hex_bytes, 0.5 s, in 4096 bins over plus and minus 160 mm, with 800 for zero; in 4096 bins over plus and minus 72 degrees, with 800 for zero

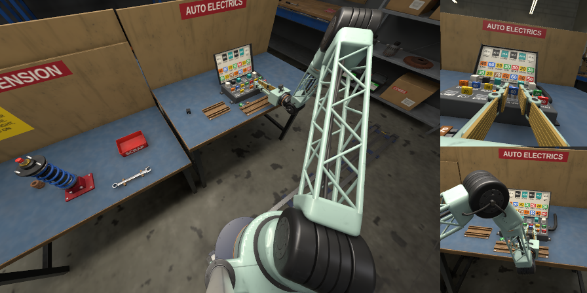R 292 642 1026, -55 7 83, 84 0 55, 28. Base. Camera 1585, 0 82 57, 100 0 0

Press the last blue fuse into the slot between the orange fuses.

78080C80B800800800E59800800800
